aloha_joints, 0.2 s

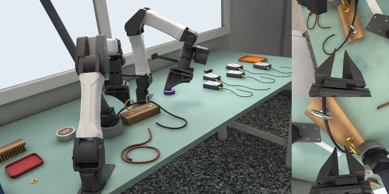R joints 97 39 64 80 88 -100, 46 132 70, -3 -6 -100, 28 -96 5, 23. L joints 2 -3 122 77 55 8, 203 192 113, -25 -56 -79, -27 82 -50, 26. Camera 407 -840 504, -26 89 -37, 97 23 -12
[0.035, -0.055, 2.133, 1.353, 0.961, 0.145, 0.34, 1.688, 0.672, 1.120, 1.405, 1.530, -1.738, 0.31]

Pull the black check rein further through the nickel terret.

[0.035, -0.055, 2.133, 1.353, 0.961, 0.145, 0.34, 1.687, 0.676, 1.116, 1.409, 1.530, -1.739, 0.26]
